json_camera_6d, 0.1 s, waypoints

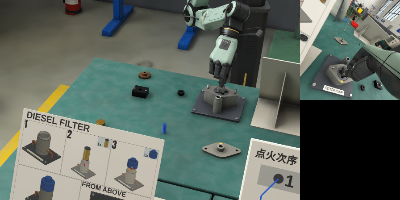R 270 -69 1862, -6 84 53, -47 45 -76, 0, tips 21 43 149, 22 68 150, 8 54 75, -13 52 67. Base. Camera 1099, 2 -82 -57
{"arm": {"position": [0.270, -0.069, 1.862], "rotation": [0.880, 0.296, -0.371, -0.471, 0.448, -0.760], "gripper": 0.000, "thumb": [0.021, 0.043, 0.149], "index": [0.022, 0.068, 0.150], "middle": [0.008, 0.054, 0.075], "ring": [-0.013, 0.052, 0.067]}, "base": [0.000, 0.000, 0.000]}

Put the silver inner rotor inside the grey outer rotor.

{"arm": {"position": [0.270, -0.067, 1.864], "rotation": [0.883, 0.297, -0.364, -0.465, 0.450, -0.762], "gripper": 0.000, "thumb": [0.023, 0.059, 0.143], "index": [0.024, 0.052, 0.145], "middle": [0.008, 0.054, 0.075], "ring": [-0.013, 0.051, 0.067]}, "base": [0.000, 0.000, 0.000]}
